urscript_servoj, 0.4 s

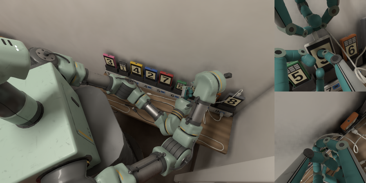R joints 51 1 -28 85 70 -114 -151, 637 8 1018, 42 39 -82, -55 -61 -57, 16, tips 0 28 102, 8 -6 138, -7 -7 138. L joints 43 -5 -82 65 -11 -117 -121, 618 2 962, 91 41 7, 39 -90 17, 10, tips 0 0 147, 16 -10 108, -17 -10 108. Torso joints 448. Base. Camera 206 -245 1705, 17 45 -88, 90 -44 -5
servoj([0.8842, 0.0243, -0.4962, 1.4867, 1.2202, -1.9952, -2.6434]) # right
rq_move(226) # right
set_thumb([0.000, 0.028, 0.102]) # right
set_index([0.008, -0.006, 0.138]) # right
set_middle([-0.007, -0.007, 0.138]) # right
servoj([0.7590, -0.0883, -1.4299, 1.1306, -0.1904, -2.0423, -2.1204]) # left
rq_move(238) # left
set_thumb([0.000, 0.000, 0.147]) # left
set_index([0.016, -0.010, 0.108]) # left
set_middle([-0.017, -0.010, 0.108]) # left
set_torso([0.448])
set_base([0.000, 0.000, 0.0000])

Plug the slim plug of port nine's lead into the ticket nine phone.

servoj([0.9103, 0.0160, -0.5016, 1.4640, 1.2385, -2.0192, -2.6240]) # right
rq_move(255) # right
set_thumb([0.000, 0.027, 0.099]) # right
set_index([-0.002, 0.001, 0.137]) # right
set_middle([0.001, 0.000, 0.137]) # right
servoj([0.7618, -0.0857, -1.4285, 1.1283, -0.1896, -2.0395, -2.1192]) # left
rq_move(236) # left
set_thumb([0.000, 0.002, 0.148]) # left
set_index([0.016, -0.010, 0.109]) # left
set_middle([-0.016, -0.010, 0.108]) # left
set_base([0.000, 0.000, 0.0002])
